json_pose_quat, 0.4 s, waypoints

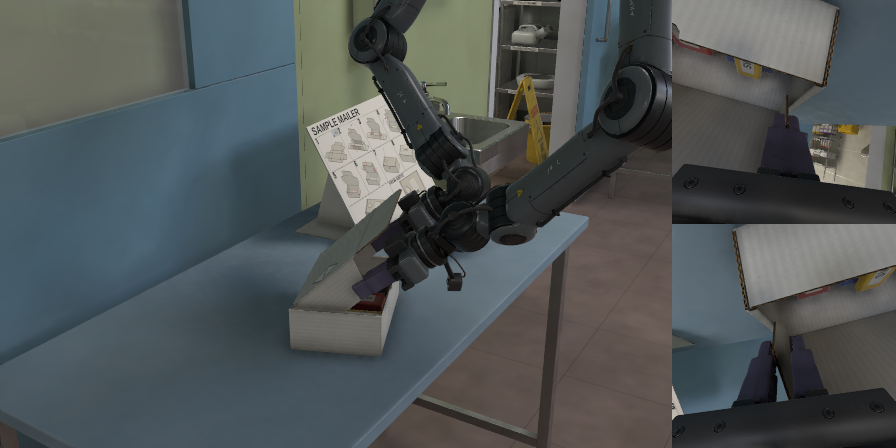R 305 -88 970, 68 -44 -59, 58 81 7, 20. L 416 95 972, 70 -42 -58, 46 89 -8, 2. Base. Camera 877 1222 1574, -32 -87 -37, -94 35 -2
{"right": {"position": [0.305, -0.088, 0.970], "rotation": [0.439, 0.290, 0.843, -0.108], "gripper": 0.020}, "left": {"position": [0.416, 0.095, 0.972], "rotation": [0.433, 0.191, 0.869, -0.144], "gripper": 0.002}, "base": [0.000, 0.000, 0.000]}

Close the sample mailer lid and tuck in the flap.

{"right": {"position": [0.298, -0.085, 0.977], "rotation": [0.438, 0.287, 0.845, -0.110]}, "left": {"position": [0.417, 0.094, 0.972], "rotation": [0.432, 0.192, 0.870, -0.140], "gripper": 0.000}}
